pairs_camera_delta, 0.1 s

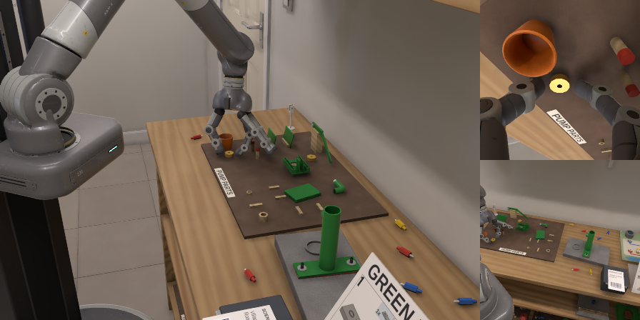R -30 -35 1465, -6 97 22, 97 12 -23, 35, tips 0 -30 176, 30 122 160, 0 27 178, -30 125 157. Camera 675, 0 -89 -46

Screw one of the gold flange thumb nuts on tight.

position x=+1 y=+4 z=+1 rotation rx=+0.1 ry=+0.0 rz=-0.1 grip=-9 thumb thumb_x=+0 thumb_y=+5 thumb_z=+0 index index_x=+0 index_y=+4 index_z=-4 middle middle_x=+0 middle_y=-5 middle_z=+0 ring ring_x=+0 ring_y=+0 ring_z=+0
